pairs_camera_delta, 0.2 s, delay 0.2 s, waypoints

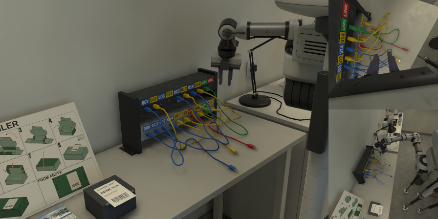R 245 -112 1411, 5 81 59, 96 13 -27, 24. Camera 1457, -3 -93 -38

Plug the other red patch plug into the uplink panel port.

position x=+50 y=+6 z=-19 rotation rx=+2.3 ry=+27.1 rz=+12.1
